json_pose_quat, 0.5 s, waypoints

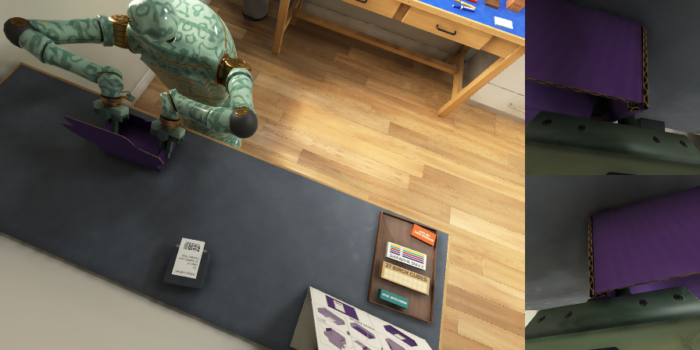R 515 -125 829, 59 4 -81, -5 100 2, 10. L 516 102 839, 63 0 -78, -3 100 -2, 17. Base. Camera 848 530 1780, -39 -5 -92, -36 93 10
{"right": {"position": [0.515, -0.125, 0.829], "rotation": [0.309, -0.020, 0.951, 0.016], "gripper": 0.010}, "left": {"position": [0.516, 0.102, 0.839], "rotation": [0.334, -0.019, 0.942, -0.007], "gripper": 0.017}, "base": [0.000, 0.000, 0.000]}

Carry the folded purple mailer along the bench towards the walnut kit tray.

{"right": {"position": [0.517, -0.127, 0.820], "rotation": [0.326, -0.020, 0.945, 0.019], "gripper": 0.008}, "left": {"position": [0.519, 0.108, 0.833], "rotation": [0.326, -0.020, 0.945, 0.007], "gripper": 0.006}}
